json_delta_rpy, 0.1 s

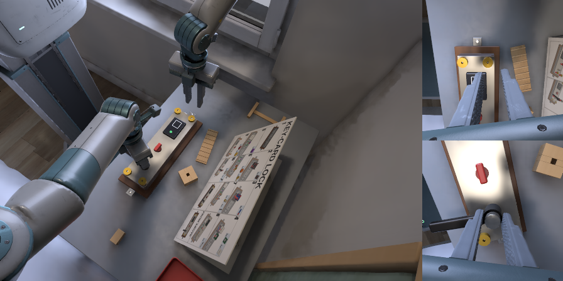R 391 -88 99, 0 0 -100, 92 -40 0, 30. L 433 144 176, 0 0 -100, 99 14 0, 28. Base. Camera 704 -260 852, -20 41 -89, 85 52 5

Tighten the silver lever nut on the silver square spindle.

{"right": {"position": {"x": 0.3, "y": 0.2, "z": 0.5}, "grip": 0.12}}
